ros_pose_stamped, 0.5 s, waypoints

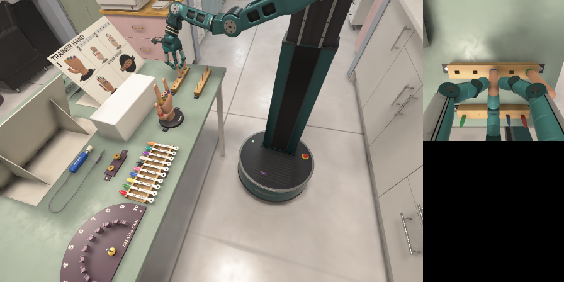R 126 -591 956, 0 0 -100, -92 38 0, 15, tips 0 -16 153, 14 8 153, -13 7 153. Base. Camera 922 9 1556, -54 -30 -79, -41 91 -7
pose: {position: {x: 0.1263, y: -0.5907, z: 0.9558}, orientation: {x: 0.556, y: -0.831, z: 0.000, w: 0.002}}
gripper: {position: 0.0150}
thumb: {thumb_x: 0.0000, thumb_y: -0.0160, thumb_z: 0.1529}
index: {index_x: 0.0143, index_y: 0.0082, index_z: 0.1530}
middle: {middle_x: -0.0129, middle_y: 0.0075, middle_z: 0.1529}
base: {forward: 0.0000, left: 0.0000, turn_left: 0.000}

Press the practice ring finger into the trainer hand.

pose: {position: {x: 0.1266, y: -0.5908, z: 0.9557}, orientation: {x: 0.556, y: -0.831, z: 0.000, w: 0.001}}
gripper: {position: 0.0000}
thumb: {thumb_x: 0.0000, thumb_y: -0.0036, thumb_z: 0.1486}
index: {index_x: -0.0002, index_y: -0.0002, index_z: 0.1469}
middle: {middle_x: 0.0019, middle_y: -0.0006, middle_z: 0.1460}
